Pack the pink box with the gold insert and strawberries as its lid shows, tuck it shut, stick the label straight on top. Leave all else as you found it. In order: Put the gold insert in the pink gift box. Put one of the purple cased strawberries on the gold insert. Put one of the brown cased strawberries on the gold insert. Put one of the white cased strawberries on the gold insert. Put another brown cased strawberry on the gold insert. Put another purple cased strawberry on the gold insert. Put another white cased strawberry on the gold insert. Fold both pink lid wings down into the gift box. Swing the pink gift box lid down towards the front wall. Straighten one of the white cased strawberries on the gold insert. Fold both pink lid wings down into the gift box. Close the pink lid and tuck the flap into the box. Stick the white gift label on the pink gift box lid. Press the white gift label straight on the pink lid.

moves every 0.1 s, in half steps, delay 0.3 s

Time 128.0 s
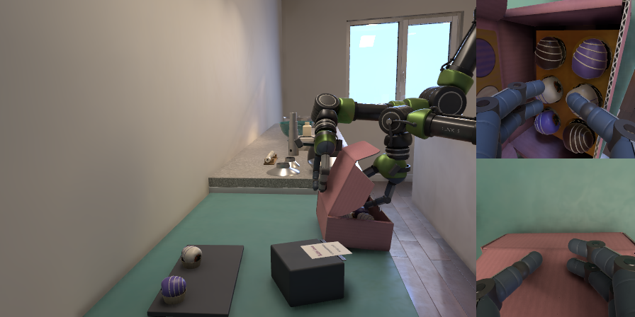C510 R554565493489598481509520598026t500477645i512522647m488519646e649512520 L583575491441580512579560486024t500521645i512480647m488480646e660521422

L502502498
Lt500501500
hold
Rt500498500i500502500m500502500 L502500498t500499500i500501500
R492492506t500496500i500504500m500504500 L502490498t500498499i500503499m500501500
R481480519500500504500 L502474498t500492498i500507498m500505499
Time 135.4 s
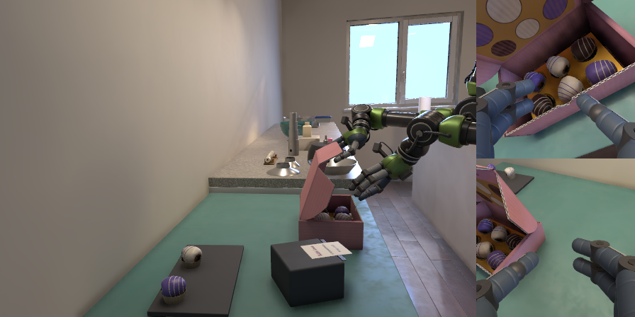C510 R577555546423554467461500592036t500473645i512526647m488526646e682521528 L580569488424564510549548573045t500532646i512469647m488469647e674522407

L452510510534470492500
L446516511530474493500
L442522511524480495500
L440526509514488497500
L448526508
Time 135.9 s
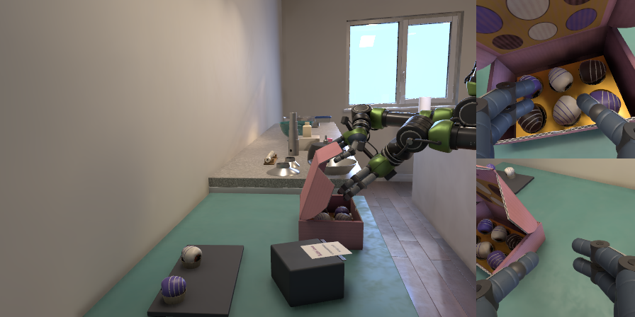C510 R577555546423554467461500592036t500473645i512526647m488526646e682521528 L569571490426567509532523592045t500532646i512469647m488469647e670522411

L464518506
hold
hold
L502498498
hold
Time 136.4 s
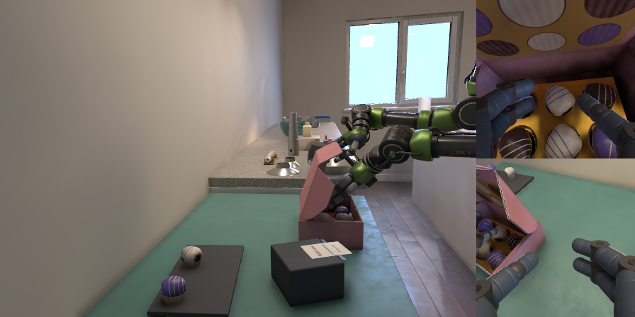C510 R577556546423554467461500592036t500473645i512526647m488526646e682521528 L560575492426567509529519594045t500532646i512469647m488469647e663522416

hold
L502504498506496498500t500502500i500499500m500499500
L504510498512492495500
L508518498520488493500
L508522498524486491500i500499500
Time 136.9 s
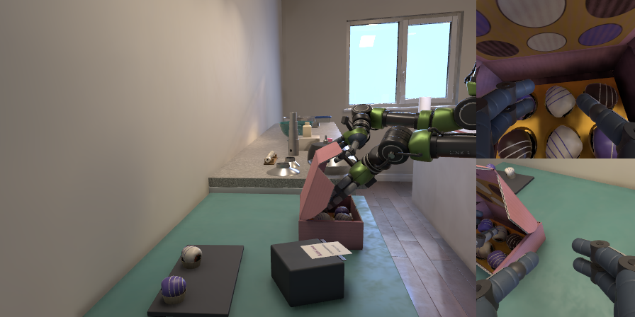C510 R577555546423554467461500592036t500473645i512526647m488526646e682521528 L560575492426567509529519594046t500532646i512469647m488469647e663522416

L502530500522488493500
L492534500516492495500
L484534501
L482532501
L484526503
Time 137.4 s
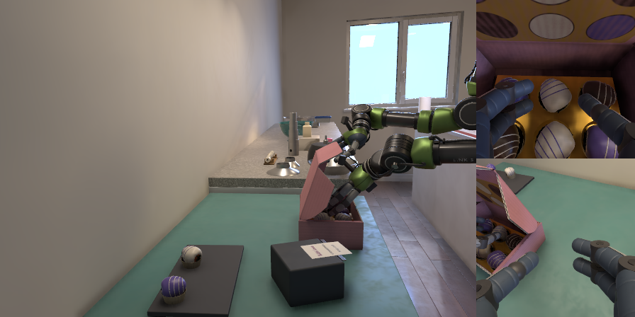C510 R577555546423554467461500592036t500473645i512526647m488526646e682521528 L560582492429569513521503598048t500533646i512468647m488468647e663522416

L488522503
L492512500
hold
L500502500
hold
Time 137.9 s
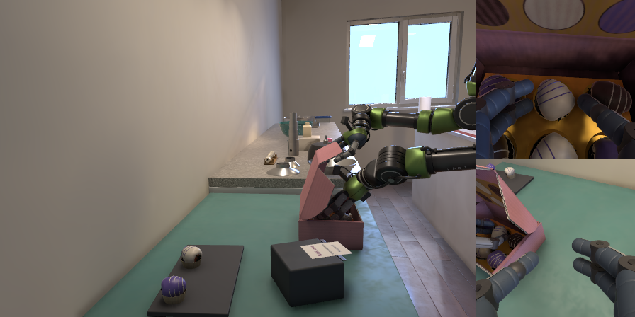C510 R577555546423554467461500592036t500473645i512526647m488526646e682521528 L557586492429569513521502598047t500532645i512468647m488468647e660522419

hold
Lm500499500
Lt500502500
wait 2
Lt500496500i500505500m500505500
hold
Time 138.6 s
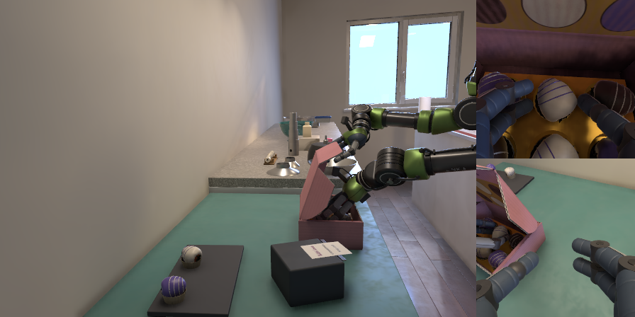C510 R577555546423554467461500592036t500473645i512526647m488526646e682521528 L557587492429569513521502598047t500532645i512468647m488468647e659522419

Lt500495500i500505500m500505500
Lt500495500i500505500m500505500
Lt500495500i500505500m500505500
Lt500501500i500505500m500505500
Lt500499500i500501500m500501500
Lt500495499i500503499m500503499
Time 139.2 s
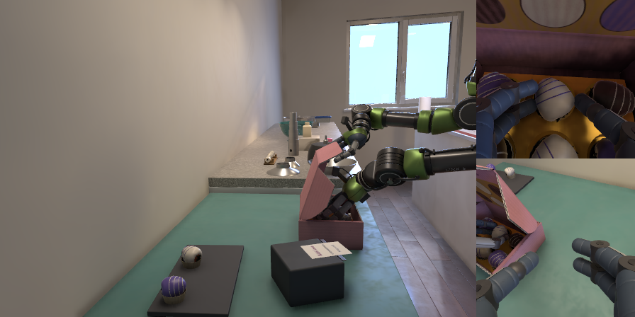C510 R577555546423554467461500592036t500473645i512526647m488526646e682521528 L557587493429569513521503598037t500528645i512474647m488473647e659521419

Lt500490497i500504498m500505498
Lt500490497i500506498m500506498
Lt500490497m500507498
Lt500492498m500508498
L500500498i500507498
L494500496
